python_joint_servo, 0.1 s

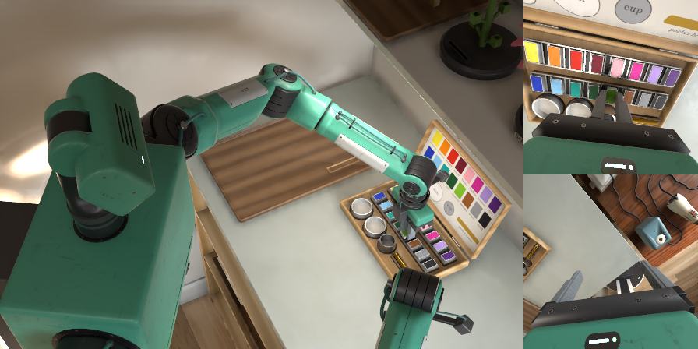R joints 62 9 -72 92 -118 103 -105, 541 51 236, 0 0 -100, 0 -100 0, 110. L joints 44 56 -66 78 69 -69 53, 577 469 38, 1 -1 -100, 54 -84 2, 18. Torso joints 843. Camera 400 -592 1509, -11 63 -77, 99 12 -4
right.servo_j([1.089, 0.164, -1.253, 1.605, -2.052, 1.793, -1.833])
right.gripper.move(0.110)
left.servo_j([0.763, 0.978, -1.157, 1.357, 1.207, -1.196, 0.919])
left.gripper.move(0.018)
torso.move(0.843)

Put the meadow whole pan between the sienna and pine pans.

left.servo_j([0.759, 0.970, -1.157, 1.345, 1.204, -1.189, 0.914])
left.gripper.move(0.000)
